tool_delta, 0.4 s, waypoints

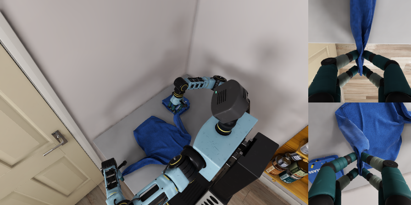R 124 905 699, -10 99 -10, -85 -14 -51, 0, tips 19 -10 129, 19 6 128, -19 8 129, -19 -8 129. L -246 1093 312, 0 100 0, 69 0 -72, 1, tips 18 11 129, 19 -7 128, -19 -8 129, -19 8 129. Base. Camera 1146, -1 76 65, 100 2 0

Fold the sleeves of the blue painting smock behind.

R510573513491499465499t500518491i500476485m500474484r500527484 L500500500500500500499t501482491i500525485m500525484r500475484 B500500500
